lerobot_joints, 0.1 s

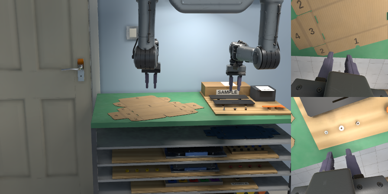R joints -5 2 -11 98 9 -93 2, 400 -191 995, 0 0 -100, 0 -100 0, 30. L joints -16 1 -1 111 4 -96 -3, 340 249 1014, 0 0 -100, 0 -100 0, 30. Torso joints 710. Base. Camera -1511 139 1442, 96 7 -25, 8 -100 0
{"right_j1.pos": -4.7, "right_j2.pos": 1.7, "right_j3.pos": -11.4, "right_j4.pos": 98.4, "right_j5.pos": 9.2, "right_j6.pos": -93.4, "right_j7.pos": 2.4, "right_grip.pos": 32, "left_j1.pos": -15.8, "left_j2.pos": 0.5, "left_j3.pos": -0.6, "left_j4.pos": 111.4, "left_j5.pos": 3.7, "left_j6.pos": -95.8, "left_j7.pos": -3.0, "left_grip.pos": 32, "t1.pos": 710.5, "forward.pos": 0.0, "left.pos": 0.0, "turn_left.pos": 0.0}

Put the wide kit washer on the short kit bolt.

{"right_j1.pos": -4.7, "right_j2.pos": 1.5, "right_j3.pos": -11.4, "right_j4.pos": 98.4, "right_j5.pos": 9.2, "right_j6.pos": -93.3, "right_j7.pos": 2.4, "right_grip.pos": 32, "left_j1.pos": -15.7, "left_j2.pos": 0.7, "left_j3.pos": -0.6, "left_j4.pos": 111.4, "left_j5.pos": 3.7, "left_j6.pos": -95.9, "left_j7.pos": -3.0, "left_grip.pos": 32, "t1.pos": 710.5, "forward.pos": 5.0, "left.pos": -32.4, "turn_left.pos": 3.4}
